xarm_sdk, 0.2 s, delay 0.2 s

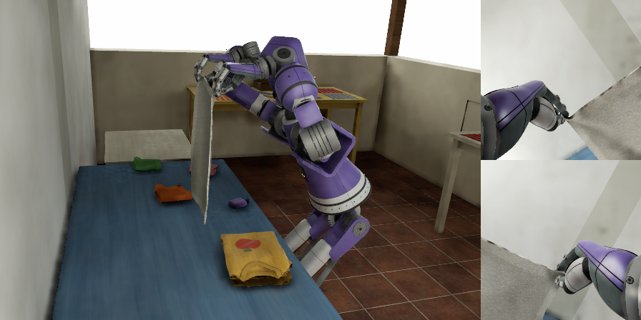R 453 -44 1322, 57 15 -81, 82 0 58, 0, tips 15 44 122, 23 57 125, 5 54 124, -13 52 122. L 451 224 1323, 57 0 -82, -82 -1 -57, 0, tips 13 -48 121, 25 -54 126, 5 -53 124, -13 -49 122. Base. Camera 744 1494 1560, -27 -91 -32, -96 27 5
right.set_servo_cartesian([452.9, -44.2, 1322.2, 144.4, -6.9, 95.0])
right.set_gripper_position(0)
right.move_thumb(15.3, 43.7, 121.8)
right.move_index(23.0, 56.9, 125.0)
right.move_middle(4.7, 54.0, 123.8)
right.move_ring(-12.5, 52.1, 121.7)
left.set_servo_cartesian([451.0, 223.6, 1322.7, -145.0, -0.2, -89.7])
left.set_gripper_position(0)
left.move_thumb(13.5, -47.9, 121.5)
left.move_index(24.7, -53.6, 125.6)
left.move_middle(4.5, -52.5, 123.8)
left.move_ring(-12.7, -49.4, 121.6)
base.move(0.0, 0.0, 0.0)

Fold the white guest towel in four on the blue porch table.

right.set_servo_cartesian([439.5, -40.4, 1322.3, 141.9, -9.4, 97.6])
right.move_thumb(18.8, 66.2, 110.6)
right.move_index(19.9, 41.0, 118.2)
right.move_middle(4.6, 48.5, 121.2)
right.move_ring(-12.5, 52.6, 121.7)
left.set_servo_cartesian([438.1, 231.5, 1322.6, -142.9, -0.2, -89.8])
left.move_thumb(18.3, -66.8, 111.5)
left.move_index(19.9, -38.9, 118.7)
left.move_middle(4.8, -47.3, 121.1)
left.move_ring(-12.7, -50.1, 121.6)
base.move(0.0, 0.1, 0.0)
